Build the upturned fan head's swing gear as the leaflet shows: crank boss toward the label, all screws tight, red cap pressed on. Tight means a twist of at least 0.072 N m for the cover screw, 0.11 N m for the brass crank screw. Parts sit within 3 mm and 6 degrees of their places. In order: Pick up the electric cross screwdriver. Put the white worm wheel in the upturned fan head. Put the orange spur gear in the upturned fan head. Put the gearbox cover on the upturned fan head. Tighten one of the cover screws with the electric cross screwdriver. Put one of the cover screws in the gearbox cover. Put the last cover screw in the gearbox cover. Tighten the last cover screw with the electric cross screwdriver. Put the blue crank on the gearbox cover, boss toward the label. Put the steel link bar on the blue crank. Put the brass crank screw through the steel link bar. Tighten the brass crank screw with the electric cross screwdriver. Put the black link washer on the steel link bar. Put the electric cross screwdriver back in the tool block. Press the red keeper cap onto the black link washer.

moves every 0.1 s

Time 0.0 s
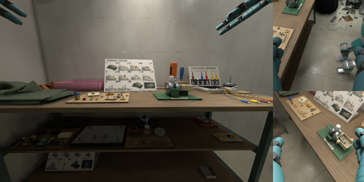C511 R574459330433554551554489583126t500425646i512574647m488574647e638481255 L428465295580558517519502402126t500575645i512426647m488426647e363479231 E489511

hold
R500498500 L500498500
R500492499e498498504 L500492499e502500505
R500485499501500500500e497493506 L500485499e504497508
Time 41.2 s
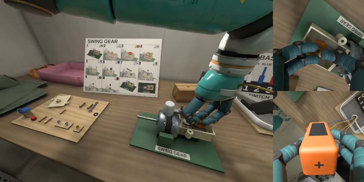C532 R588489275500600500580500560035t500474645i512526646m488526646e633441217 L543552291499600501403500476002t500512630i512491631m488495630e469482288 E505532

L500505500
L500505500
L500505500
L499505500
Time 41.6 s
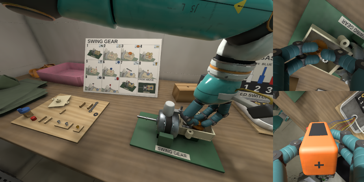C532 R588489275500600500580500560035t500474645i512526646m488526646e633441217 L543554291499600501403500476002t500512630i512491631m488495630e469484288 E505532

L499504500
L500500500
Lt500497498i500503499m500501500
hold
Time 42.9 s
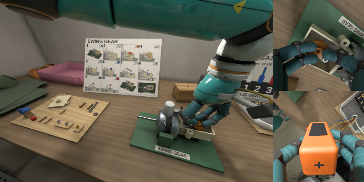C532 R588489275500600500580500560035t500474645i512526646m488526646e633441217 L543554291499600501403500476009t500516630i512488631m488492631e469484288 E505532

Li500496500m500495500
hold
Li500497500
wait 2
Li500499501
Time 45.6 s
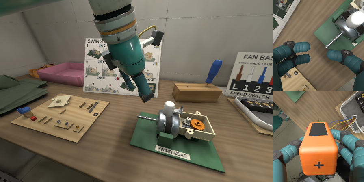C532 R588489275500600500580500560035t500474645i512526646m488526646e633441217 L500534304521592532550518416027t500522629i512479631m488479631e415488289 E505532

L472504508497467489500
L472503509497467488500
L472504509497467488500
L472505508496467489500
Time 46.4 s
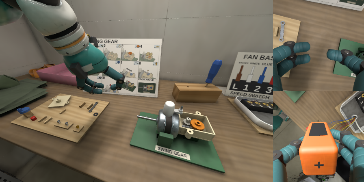C532 R588489275500600500580500560035t500474645i512526646m488526646e633441217 L475538312515590541599485497027t500522629i512479631m488479631e395499275 E505532

L472506508495467489500
L473506508495467490500
L473505509495467490500
L472505509494468490500
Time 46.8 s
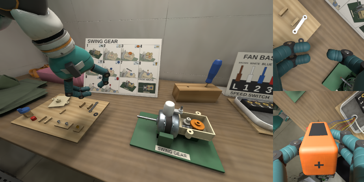C532 R588489275500600500580500560035t500474645i512526646m488526646e633441217 L463540316509591540584472546027t500522629i512479631m488479631e390503268 E505532

L472505509494468490500
L472505509494467490500
L473505509494467491500e497510489
L473505509494467492500
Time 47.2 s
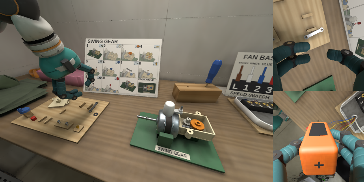C532 R588489275500600500580500560035t500474645i512526646m488526646e633441217 L451543320504594534548468582027t500522629i512479631m488479631e387506263 E505532

L473505509493466492500
L472505509493466492500
L472505509494467492500
L473505509494467493500
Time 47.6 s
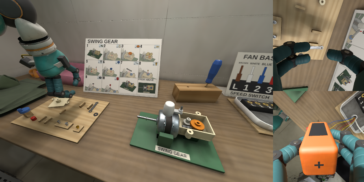C532 R588489275500600499580500560035t500474645i512526646m488526646e633441217 L440545323501596527504473596027t500522629i512479631m488479631e386509260 E505532

L473505509493466494500e497496500
L473505509493466494500e496494502
L472505509493466495500e498496502
L472506509493466495500e497492503
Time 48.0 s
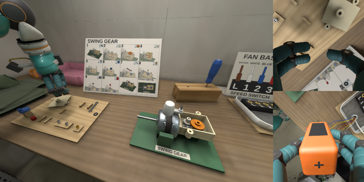C532 R588489275500600499580500560035t500474645i512526646m488526646e633441217 L429547326498599516454485587027t500522629i512479631m488479631e385508260 E505532

L472504510494465496500e498491504
L473505509493465496500e500495504
L474506508493466497500e499492505
L475507508495465498500e499493505
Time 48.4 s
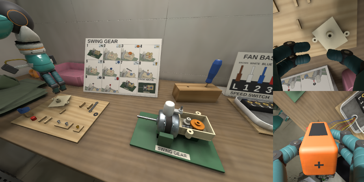C532 R588489275500600499580500560035t500474645i512526646m488526646e633441217 L415550331499600504412497547027t500522629i512479631m488479631e384504262 E505532

L478510508496465498500
L484517505497465499500
L489519504499466500500
L495519501500472500500
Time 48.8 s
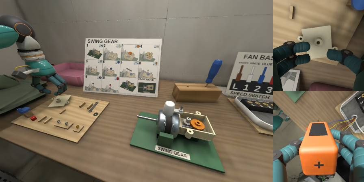C532 R588489275500600500580500560035t500474645i512526646m488526646e633441217 L409557333499600499400499498027t500522629i512479631m488479631e386506263 E505532

L498514500500481500500
L500508500500490500500
hold
hold
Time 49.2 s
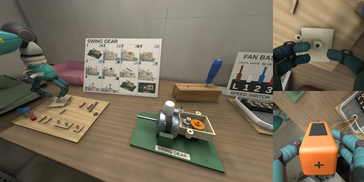C532 R588489275500600500580500560035t500474645i512526646m488526646e633441217 L409560333500600499401500485027t500522629i512479631m488479631e388508262 E505532

hold
L500504499
L500508499
L500512499
L500514500
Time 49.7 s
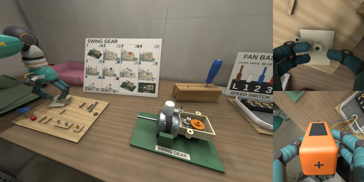C532 R588489275500600500580500560035t500474645i512526646m488526646e633441217 L409563332500600499401499485027t500522629i512479631m488479631e388509261 E505532

L500512500
L500508500
hold
hold
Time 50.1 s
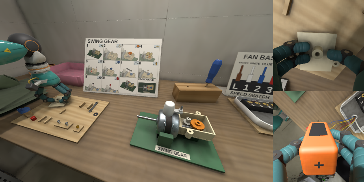C532 R588489275500600499580500560035t500474645i512526646m488526646e633441217 L409567332500600499401499485027t500522629i512479631m488479631e389511261 E505532

hold
L499500500t500495500i500505500m500505500
hold
Li500505500m500505500
L500500499t500497500i500505500m500505500
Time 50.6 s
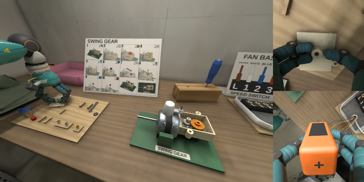C532 R588489275500600500580500560035t500474645i512526646m488526646e633441217 L409567332500600499401499485018t500518629i512483631m488483631e389511261 E505532

Li500505500m500505500
Lt500497500i500505500m500505500
Lt500497500i500505500m500505500
Lt500501500i500503500m500503500
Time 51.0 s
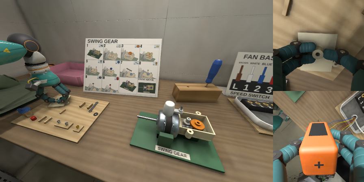C532 R588489275500600500580500560035t500474645i512526646m488526646e633441217 L409567332500600499401499485011t500516630i512488631m488488631e388511261 E505532

Lt500499499i500501499m500501499
Lt500497497i500502498m500502498
Lt500496497
Lt500495498i500504498m500503498
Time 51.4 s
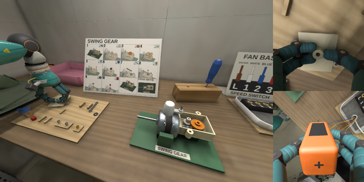C532 R588489275500600499580500560035t500474645i512526646m488526646e633441217 L409567332500600499401499485010t500516629i512489631m488489630e388511261 E505532

Lm500503499
hold
hold
L500494500
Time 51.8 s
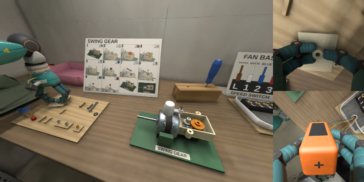C532 R588489275500600500580500560035t500474645i512526646m488526646e633441217 L409567332500600499401500485009t500515629i512489631m488489631e388511261 E505532

L500486500500503500500
L500475500500513500500
L501468500500523500500
L506468498500530500500
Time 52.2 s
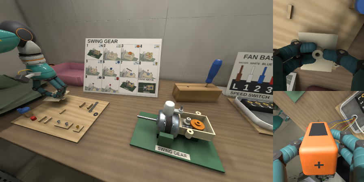C532 R588489275500600500580500560035t500474645i512526646m488526646e633441217 L409557332499600500400499503009t500515629i512489631m488489631e386506262 E505532

L514474495500533500500
L522482493500534500500
L528488491500534500500e499490506
L533492490499534499500e501491507
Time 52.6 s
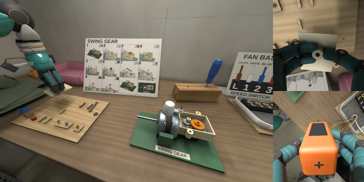C532 R588489275500600499580500560035t500474645i512526646m488526646e633441217 L416549330499600500411499546009t500515629i512489631m488489631e384501264 E505532

L534493490499534499500
L534494489500534500500
L534494489500533500500e506493509
L535493490500533499500e506488512
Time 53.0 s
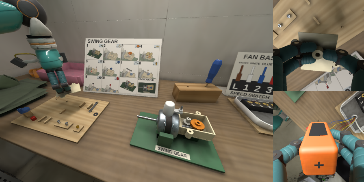C532 R588489275500600499580500560035t500474645i512526646m488526646e633441217 L433546325499600500450500587009t500515629i512489631m488489631e386498267 E505532

L534493490500534499500
L534494489500534500500
L534493489500533500500
L534493489500533499500
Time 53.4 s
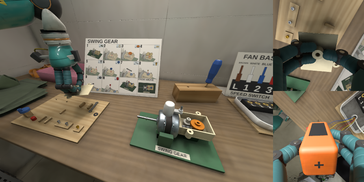C532 R588489275500600499580500560035t500474645i512526646m488526646e633441217 L446543321500600500493500600009t500515629i512489631m488489631e391496273 E505532

L534494489500534499500e513489515
L535494489500534499500e515487516
L534493490500533500500t500497499m500504498
L534494490500533500500
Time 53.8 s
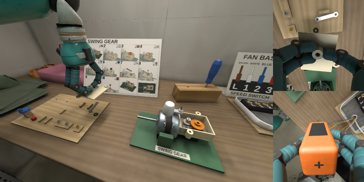C532 R588489275500600500580500560035t500474645i512526646m488526646e633441217 L462540315500600500548500588009t500515629i512489631m488489631e398492279 E505532

L534494489500534499500
L535493489500534499500
L535493489501533499500
L534494489501533500500
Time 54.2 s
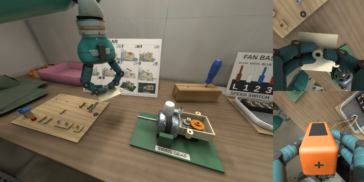C532 R588489275500600499580500560035t500474645i512526646m488526646e633442217 L477537311501600500585499553009t500515629i512489631m488489631e408491285 E505532

L534494489500534500500
L534494490500534500500
L534495490501533499500
L534495490501533499500
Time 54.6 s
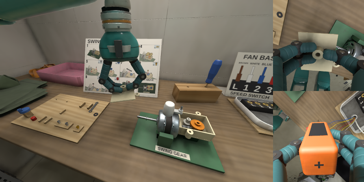C532 R588489275500600499580500560035t500474645i512526646m488526646e633442217 L492535306501600500600499505009t500515629i512489631m488489631e420489290 E505532

L535496489501534499500
L535497489501534500500
L534497489501533500500
L534497489500533500500
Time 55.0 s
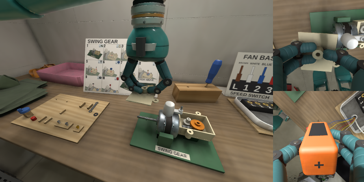C532 R588489275500600499580500560035t500474645i512526646m488526646e633442217 L507534302501600500590499456009t500515629i512489631m488489631e433486293 E505532

L535498489500534499500
L535499489501534499500
L535499489501534499500e533497499
L535499489501534499500
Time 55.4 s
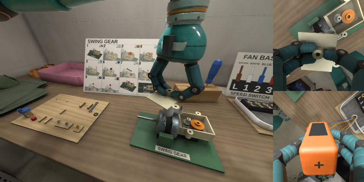C532 R588489275500600499580500560035t500474645i512526646m488526646e633442217 L523533297502600500557499418009t500515629i512489631m488489631e447483293 E505532

L535499490501533499500
L534499490502533500500
L534500489502534500500
L534501489501534499500
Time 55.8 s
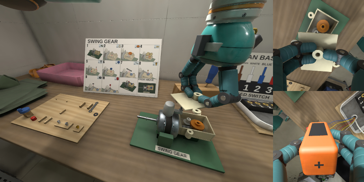C532 R588489275500600499580500560035t500474645i512526646m488526646e633441217 L538533292502600500509500400009t500515629i512489631m488489631e462480291 E505532

L532504490501532499500
L520514494501524499500
L507523497501515500500
L497527500500507500500
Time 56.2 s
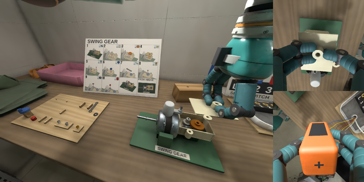C532 R589490277500600499580500560035t500474645i512526646m488526646e635442219 L548539291502600500474501404009t500515629i512489631m488489631e472481289 E505532

L493526502
L493520503
L495514501
L498507500
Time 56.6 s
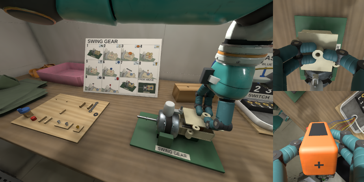C532 R588489275500600500580500560035t500474645i512526646m488526646e633441217 L544548290502600500471501404009t500515629i512489631m488489631e468485288 E505532

hold
hold
hold
L499501501501500500500
L498502501502500500500
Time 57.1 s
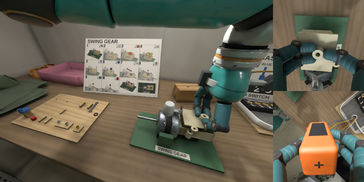C532 R588489275500600500580500560035t500474645i512526646m488526646e633441217 L544548290503600500471501404009t500515629i512489631m488489631e468485288 E505532

L498503502503499500500e498504500
L498503502503499500500
L498504501
L499504501501500500500
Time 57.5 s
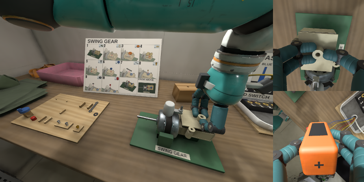C532 R588489275500600500580500560035t500474645i512526646m488526646e633441217 L543550291503600504472505404009t500515629i512489631m488489631e467487288 E505532

L499505500
L500505500
L500504500
L500502500
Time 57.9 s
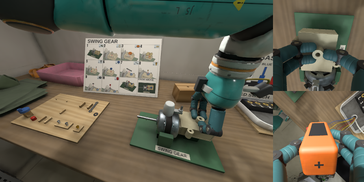C532 R588489275500600500580500560035t500474645i512526646m488526646e633441217 L543552291503600504472505404009t500515629i512489631m488489631e467488288 E505532

L500501500
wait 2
Lt500499500i500502500m500502499
Lt500500501i500501500m500501500
Lt500502500i500498500m500498500
Lt500503500i500497500m500497500
Lt500504500i500496500m500496500
Lt500504500i500496500m500496500
Lt500504500
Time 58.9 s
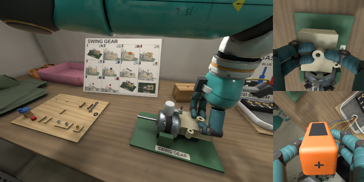C532 R588489275500600499580500560035t500474645i512526646m488526646e633441217 L543552291503600504472505404016t500518629i512485631m488486631e467488288 E505532

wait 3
Lt500501501
hold
hold
L500494500t500497501
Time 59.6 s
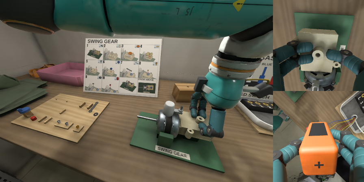C532 R588489275500600500580500560035t500474645i512526646m488526646e633441217 L543552291503600504472505404021t500521629i512483631m488484631e467488288 E505532

L500485500t500496501
L499469500501500499500
L494457500501500498500
L478462502502498497500
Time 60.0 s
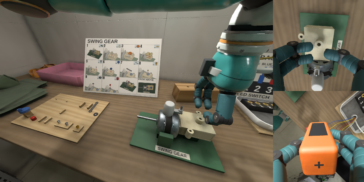C532 R588489275500600500580500560035t500474645i512526646m488526646e633441217 L542540291504600506472507404017t500517630i512483631m488484631e465481290 E505532

L460476503503495496500e456495512
L449490505503494496500e445504510
L445498505503493496500
L445502505504493497500
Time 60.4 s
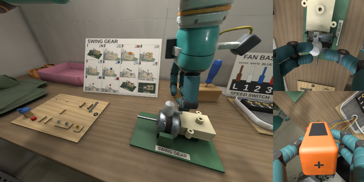C532 R588489275500600499580500560035t500474645i512526646m488526646e633442217 L522533293510599511481513403017t500517630i512483631m488484631e442481294 E505532

L445502505504493497500
L445503505503493498500
L445505505503494500500
L446507505502494501500
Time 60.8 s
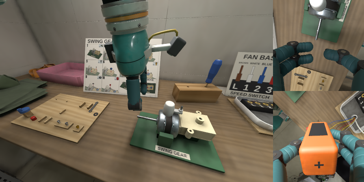C532 R588489275500600500580500560035t500474645i512526646m488526646e633441217 L498535296512598518491519402017t500517630i512483631m488484631e417481291 E505532

L446509505501493501500
L446511505500493502500
L446512505499493503500
L446513506497493503500
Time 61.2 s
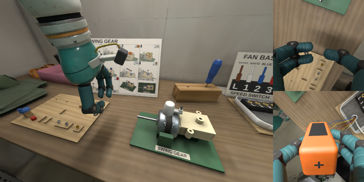C532 R588489275500600500580500560035t500474645i512526646m488526646e633441217 L475539298508598520501520402017t500517630i512483631m488484631e396480282 E505532

L447514506496493503500
L447514506495493503500
L447513506494493503500
L447513506492493503500
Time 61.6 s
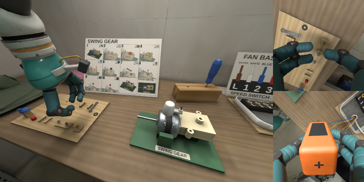C532 R588489275500600500580500560035t500474645i512526646m488526646e633441217 L452545300502599513511513401017t500517630i512483631m488484631e380476270 E505532

L448515506492494502500
L453522505492493501500
L461529504493493500500
L476530503496494500500
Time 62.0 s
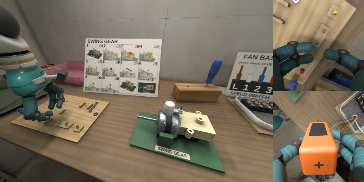C532 R588489275500600500580500560035t500474645i512526646m488526646e633441217 L432554302500600501521501402017t500517630i512483631m488484631e373474261 E505532

L491525502499496501500
L499515500500498501500
hold
hold
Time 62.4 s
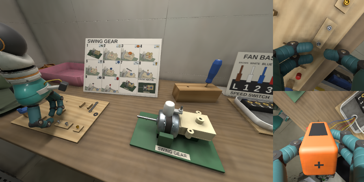C532 R588489275500600500580500560035t500474645i512526646m488526646e633441217 L429561302499600500525500403017t500517630i512483631m488484631e373477261 E505532

L500500500
L500501500
L500505500
L500510500
L500512500
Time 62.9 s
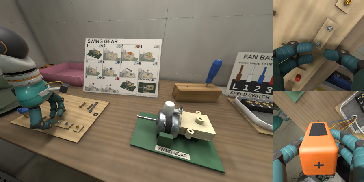C532 R588489275500600500580500560035t500474645i512526646m488526646e633441217 L429564302499600500525500403017t500517630i512483631m488484631e373479261 E505532

L500511500
L500506500
L500502500
hold
hold
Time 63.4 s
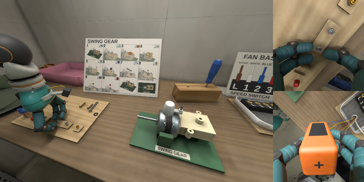C532 R588489275500600500580500560035t500474645i512526646m488526646e633441217 L429567302499600500524500403017t500517630i512483631m488484631e374480261 E505532

Lt500496500i500505500m500505500
hold
Lt500496500i500505500m500505500
Lt500496500i500505500m500505500
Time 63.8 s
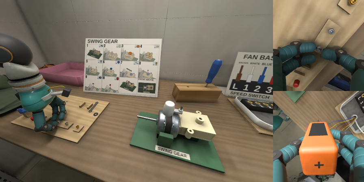C532 R588489275500600500580500560035t500474645i512526646m488526646e633441217 L429567302499600500524500403009t500513630i512488631m488488631e374480261 E505532

Lt500496500i500505500m500505500
Lt500496500i500505500m500505500
Lt500500499i500501499m500500499
Lt500499498i500502498m500500499
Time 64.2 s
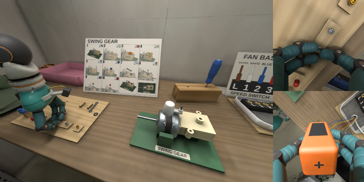C532 R588489275500600500580500560035t500474645i512526646m488526646e633441217 L429566302499600500524500403002t500510630i512491631m488493631e374480261 E505532

hold
Lt500498499m500502500
hold
hold
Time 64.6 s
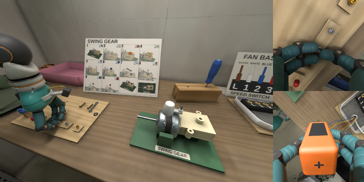C532 R588489275500600500580500560035t500474645i512526646m488526646e633441217 L429567302499600500524500403000t500510629i512491630m488494630e374480261 E505532

L500494500
L500485500500501500500i500502500
L500470500500506500500
L504459500500511500500
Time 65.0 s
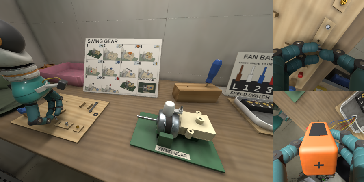C532 R588489275500600499580500560035t500474645i512526646m488526646e633441217 L429557302499600500519500402000t500510629i512492631m488494630e373477261 E505532

L517460498500516500500
L532467495499518500500
L543476494499518500500
L549483493499517500500i500503499
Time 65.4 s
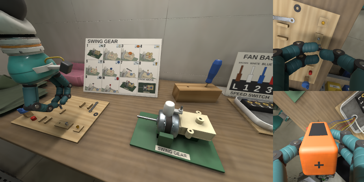C532 R588489275500600499580500560035t500474645i512526646m488526646e633441217 L444544300499600500493500400000t500510629i512492631m488494630e377473266 E505532

L552487493500517500500e531506532
L552487493500517500500
L551487492500517500500
L551487492500517500500
